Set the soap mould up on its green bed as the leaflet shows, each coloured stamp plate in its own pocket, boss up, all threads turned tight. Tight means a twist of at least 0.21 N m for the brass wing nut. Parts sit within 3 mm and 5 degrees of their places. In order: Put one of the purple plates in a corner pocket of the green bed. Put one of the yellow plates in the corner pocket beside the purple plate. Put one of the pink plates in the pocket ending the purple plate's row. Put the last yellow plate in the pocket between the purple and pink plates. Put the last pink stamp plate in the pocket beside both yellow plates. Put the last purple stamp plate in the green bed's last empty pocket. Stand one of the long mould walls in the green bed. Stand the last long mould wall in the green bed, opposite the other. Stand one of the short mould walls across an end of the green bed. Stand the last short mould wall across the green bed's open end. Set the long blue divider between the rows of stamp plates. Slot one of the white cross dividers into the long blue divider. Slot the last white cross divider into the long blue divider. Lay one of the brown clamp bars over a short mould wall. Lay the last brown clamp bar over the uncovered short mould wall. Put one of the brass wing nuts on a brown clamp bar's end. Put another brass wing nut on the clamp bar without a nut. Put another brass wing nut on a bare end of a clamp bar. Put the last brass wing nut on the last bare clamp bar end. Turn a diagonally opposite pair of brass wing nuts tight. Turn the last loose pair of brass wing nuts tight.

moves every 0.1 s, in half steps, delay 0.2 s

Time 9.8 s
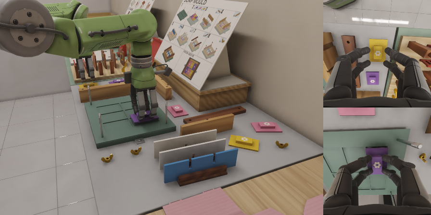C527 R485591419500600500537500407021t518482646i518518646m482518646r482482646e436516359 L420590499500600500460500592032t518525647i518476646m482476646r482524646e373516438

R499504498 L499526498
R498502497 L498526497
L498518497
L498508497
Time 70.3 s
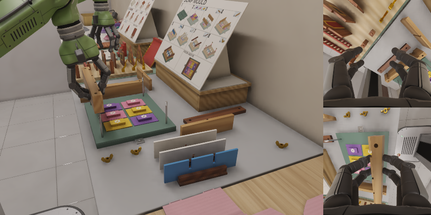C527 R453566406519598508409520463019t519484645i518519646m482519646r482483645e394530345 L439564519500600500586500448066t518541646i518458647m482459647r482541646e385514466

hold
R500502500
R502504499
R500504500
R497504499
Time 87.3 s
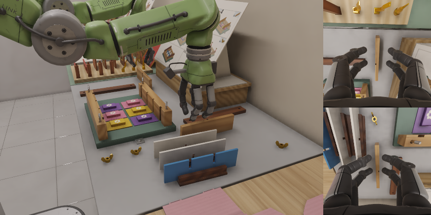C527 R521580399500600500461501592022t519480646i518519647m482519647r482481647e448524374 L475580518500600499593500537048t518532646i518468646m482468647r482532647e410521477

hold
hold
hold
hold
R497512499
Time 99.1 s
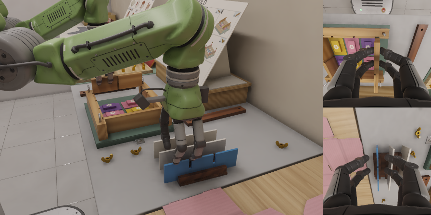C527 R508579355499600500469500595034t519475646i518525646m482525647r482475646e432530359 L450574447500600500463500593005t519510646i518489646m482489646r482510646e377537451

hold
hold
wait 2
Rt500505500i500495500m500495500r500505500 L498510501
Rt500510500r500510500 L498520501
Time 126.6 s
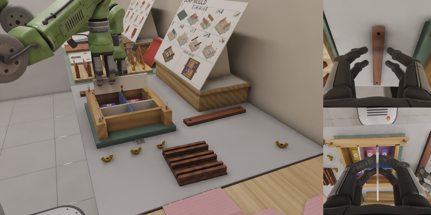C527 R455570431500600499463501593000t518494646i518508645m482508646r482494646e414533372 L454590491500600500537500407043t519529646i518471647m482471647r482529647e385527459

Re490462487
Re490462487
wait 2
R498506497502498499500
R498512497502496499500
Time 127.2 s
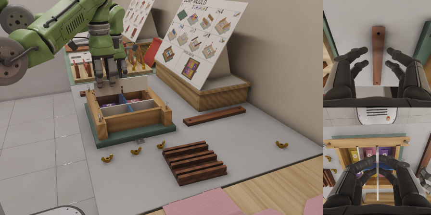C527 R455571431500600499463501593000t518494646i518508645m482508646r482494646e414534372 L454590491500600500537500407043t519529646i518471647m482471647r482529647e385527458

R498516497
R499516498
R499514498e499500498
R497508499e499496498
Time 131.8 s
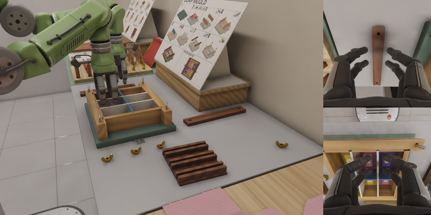C527 R455583431500600500462500592025t518479646i518521646m482520646r482481646e413538369 L454590491500600500537500407043t519529646i518471647m482471647r482529647e385527459

R577474486
R601490484500498500500
R615496480i500500501
R619498479
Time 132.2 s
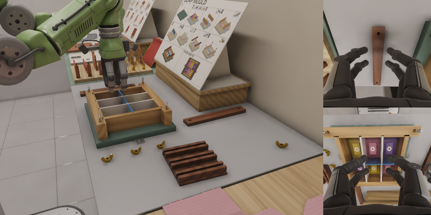C527 R465572430500600500462500592043t518470646i518530646m482529646r482471646e418534374 L454590491500600500537500407043t519529646i518471647m482471647r482529647e385527459

R619498479
R619498479
R619502479501498497500
R617510480
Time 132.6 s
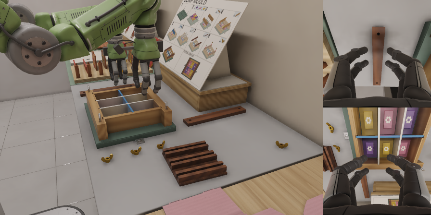C527 R487572427499600500461499592044t518470646i518530647m482530646r482470646e432530380 L455590491500600500537500407043t519529646i518471647m482471647r482529647e385527458

R605530482
R589548486
R561560491
R535562494
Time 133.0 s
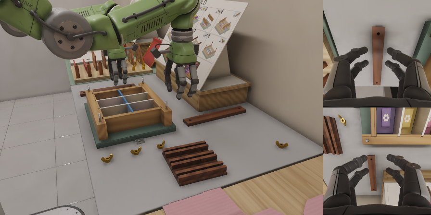C527 R515575423499600500460499592043t518470646i518530647m482530646r482470646e449523384 L454590491500600500537500407043t519529646i518471647m482471647r482529647e384527458

R514550497
R503532501
R497516502
hold
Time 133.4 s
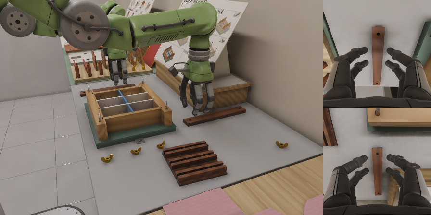C527 R524587421499600500460499592043t518470646i518530647m482530646r482470646e457520386 L455590491500600500537500407043t519529646i518471647m482471647r482529647e384527458

hold
hold
hold
R496508498500498500500
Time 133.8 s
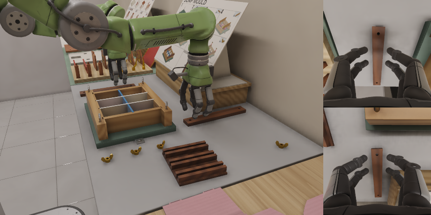C527 R525590422500600500460500592043t518470646i518530647m482530646r482470646e456520386 L454590491500600500537500407043t519529646i518471647m482471647r482529647e384527458

R496520498
R496530498
R499530498499500498500
R497524499
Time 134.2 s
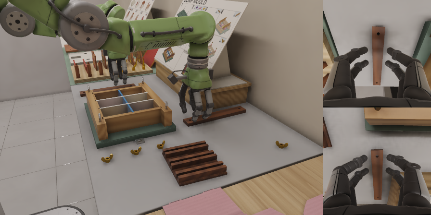C527 R524593421500600500459500591043t518470646i518530647m482530646r482470646e456520386 L454590491500600500537500407043t519529646i518471647m482471647r482529647e384527458

R498514501
hold
hold
hold
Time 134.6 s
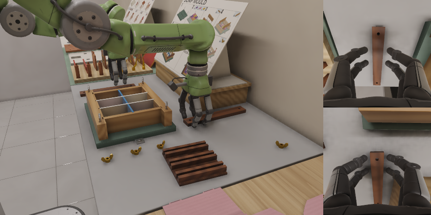C527 R524598421500600500460500591043t518470646i518530647m482530646r482470646e457520386 L455590491500600500537500407043t519529646i518471647m482471647r482529647e384527458

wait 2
Rt500504500i500494499m500495500r500504500
Ri500494499
Rt500504500i500495500r500504500
Rt500504500i500496500m500496500r500504500
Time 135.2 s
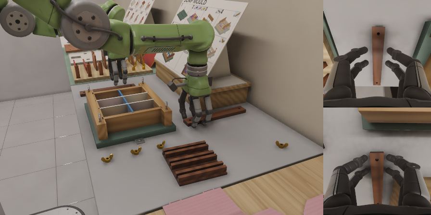C527 R524598421500600500459500591039t518472646i518527646m482527646r482472646e457520386 L454590491500600500537500407043t519529646i518471647m482471647r482529647e384527458

Rt500504500i500496500m500496500r500504500
Rt500504500i500495500m500496500r500504500
Rt500499500i500501500m500496500r500504500
Rt500505499i500493498m500493498r500507498
Rt500516494i500477491m500478491r500522492
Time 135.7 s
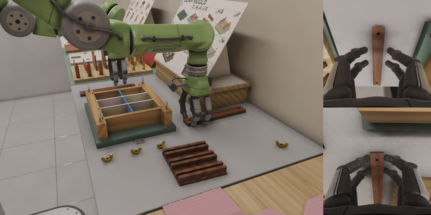C527 R524598421500600500459500591030t518476646i518523647m482522647r482477647e457520386 L454590491500600500537500407043t519529646i518471647m482471647r482529647e384527458

Rt500526489i500464482m500465482r500535482
R499494498t500527488i500462480m500462480r500538480
R499484498
R499466498t500526488
R497446499
R496428498
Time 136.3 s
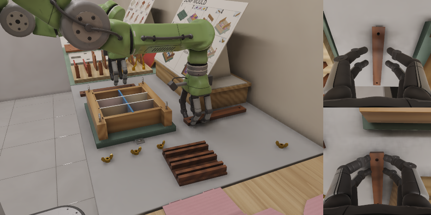C527 R525597421500600500459500591025t518479646i518521646m482520646r482479646e457520386 L455590491500600500537500407043t519529646i518471647m482471647r482529647e384527458

R492416498
R481418495
R459432489
R435454482499502503500
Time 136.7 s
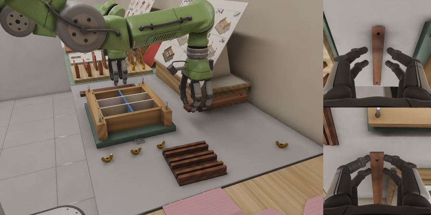C527 R524583421501600500459500591025t518479646i518521646m482520646r482479646e455521385 L454590491500600500537500407043t519529646i518471647m482471647r482529647e384527458

R410474475
R393488469
R384496467498502501500
R383500468
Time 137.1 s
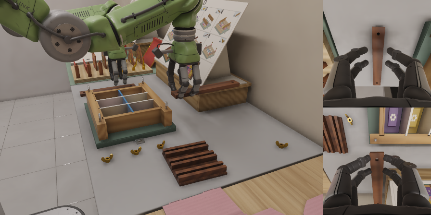C527 R512572418501600500460500592025t518479646i518521646m482520646r482479646e445526381 L455590491500600500537500407043t519529646i518471647m482471647r482529647e384527458

R383502468499502503500
R383502468
R384502467499502503500
R391502470
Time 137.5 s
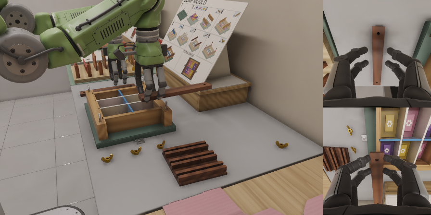C527 R487572410501600501462500592025t518479646i518521646m482520646r482479646e424533371 L454590491500600500537500407043t519529646i518471647m482471647r482529647e385527458

R404502472499502503500
R425502478
R450502485
R473502492
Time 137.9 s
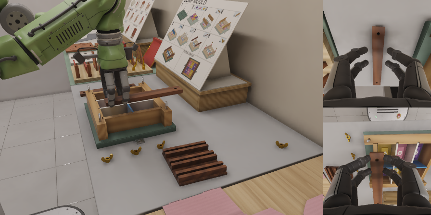C527 R465571404501600501463500593025t518479646i518521646m482520646r482479646e406535360 L454590491500600500537500407043t519529646i518471647m482471647r482529647e385527459

R487500498498500501500
hold
hold
hold
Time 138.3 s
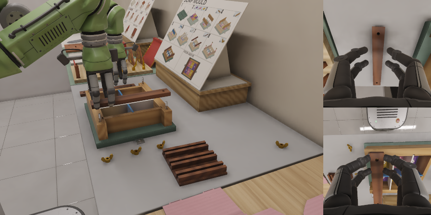C527 R458572402500600500463500593025t518479646i518521646m482520646r482479646e402535356 L455590491500600500537500407043t519529646i518471647m482471647r482529647e385527459

hold
hold
R504502486
R509504474
R508504473
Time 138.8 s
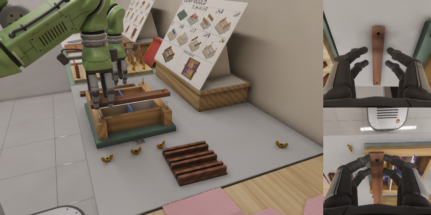C527 R458572402500600500463500593025t518479646i518521646m482520646r482479646e402535356 L454590491500600500537500407043t519529646i518471647m482471647r482529647e385527459

R504504479
R501504486500498500500
R502504492
R500510496
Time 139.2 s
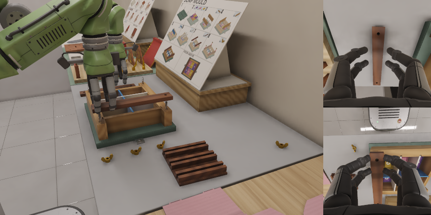C527 R460573397500600500463500593025t518479646i518521646m482520646r482479646e400535355 L454590491500600500537500407043t519529646i518471647m482471647r482529647e385527459

R499514498
R499512498
R499508498
Re494494497
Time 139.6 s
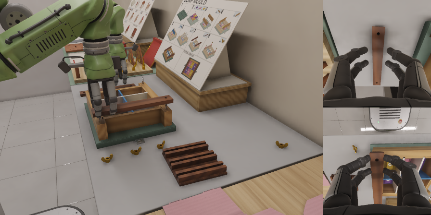C527 R460575396500600500462500593025t518479646i518521646m482520646r482479646e399536355 L454590491500600500537500407043t519529646i518471647m482471647r482529647e385527459

R497500499
hold
hold
hold
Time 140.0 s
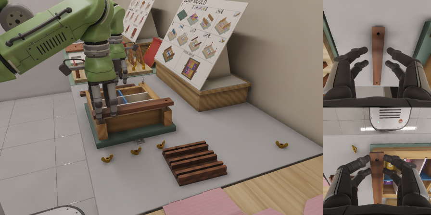C527 R460576396500600500462500593025t518479646i518521646m482520646r482479646e399535355 L454590491500600500537500407043t519529646i518471647m482471647r482529647e385527459

R498504501 L498508497
R498510501 L499520494
R497514499 L500528496
R497514499 L499530498
R499514498 L497524499
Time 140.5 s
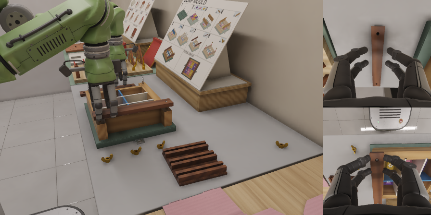C527 R460578396500600500462500593025t518479646i518521646m482520646r482479646e399536355 L454592490500600500537500407043t519529646i518471647m482471647r482529647e385527458

R497514499 L499514498
R497508499 L499506498
hold
R499502498502500499500
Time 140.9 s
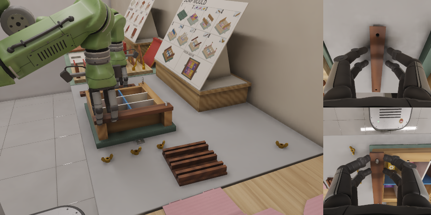C527 R460581396500600500462500593025t518479646i518521646m482520646r482479646e398537355 L455597490500600500537500407043t519529646i518471647m482471647r482529647e385529458

hold
hold
Rt500520491i500471487m500471487r500529487 Lt500498501i500503500m500503500r500497500
Rt500507498i500489497m500490497r500510497 Lt500496501i500505500m500505500r500495500
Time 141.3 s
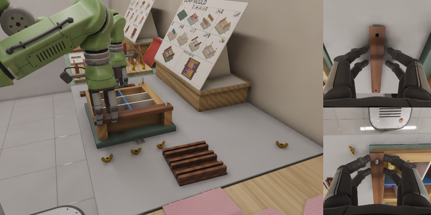C527 R460581396500600500462500593025t518479646i518521646m482520646r482479646e398537354 L455597490500600500537500407043t519529646i518471647m482471647r482529647e385529458

Rt500499500i500500501m500500501r500500501 Lt500496500i500505500m500505500r500495500
Rt500499500i500501500m500501500r500499500 Lt500495500i500505500m500505500r500495500
Rt500499500i500501500m500501500r500499500 Lt500494500i500505500m500505500r500495500
R499498498t500498499i500502499m500502499r500499499 Li500505500m500505500r500495500
R499490498t500494500i500506500m500506500r500495500 Lt500499500i500501500m500502500r500498500
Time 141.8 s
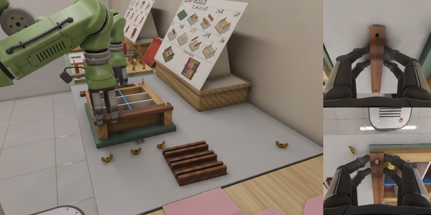C527 R460581396500600501462500593028t518477646i518522646m482522646r482477646e398537354 L455597490500600500537500407034t519526647i518475647m482475647r482525647e385529458

R500480500t500487500i500514500m500512500r500487500 Lt500489496i500516494m500517494r500484494
R506462503500498500500t500490501i500511501r500489501 Lt500479491i500530486m500531486r500470486
R519450510500494500500 L497498499t500472486i500539479m500540478r500461478
R542456517500488500500 L498488501
